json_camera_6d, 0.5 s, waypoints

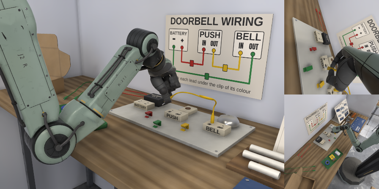R 99 23 878, 41 88 25, 17 -35 92, 0, tips 23 42 128, 25 67 131, 8 54 76, -14 51 67. Camera 377, 0 -96 -29
{"arm": {"position": [0.099, 0.023, 0.878], "rotation": [-0.895, 0.334, 0.294, 0.173, -0.347, 0.922], "gripper": 0.000, "thumb": [0.023, 0.042, 0.128], "index": [0.025, 0.067, 0.131], "middle": [0.008, 0.054, 0.076], "ring": [-0.014, 0.051, 0.067]}}

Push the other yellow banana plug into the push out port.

{"arm": {"position": [0.132, 0.015, 0.921], "rotation": [-0.541, 0.729, 0.420, 0.193, -0.379, 0.905], "gripper": 0.000, "thumb": [0.024, 0.052, 0.124], "index": [0.027, 0.057, 0.126], "middle": [0.008, 0.054, 0.076], "ring": [-0.014, 0.051, 0.068]}}
